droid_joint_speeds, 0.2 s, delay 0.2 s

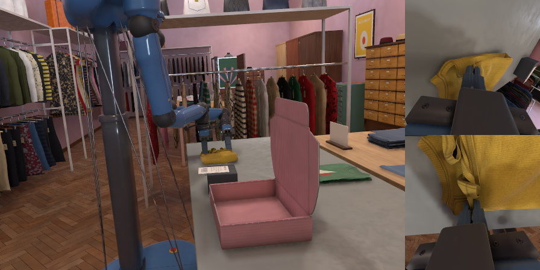R joints -57 5 89 2 -90 57, 299 129 37, 2 8 -100, 0 -100 -8, 8. L joints 12 1 84 41 -94 -12, 429 140 37, 0 -67 -75, 0 -75 67, 3. Torso joints 765. Base. Camera 203 -1455 430, 5 98 -19, 100 -7 -7

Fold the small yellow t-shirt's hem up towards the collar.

[-0.01, 0.01, 0.00, 0.00, -0.01, 0.01, 0.70, 0.01, 0.01, -0.01, 0.02, -0.02, 0.00, 0.78, 0.000, 0.000, 0.000, 0.00]
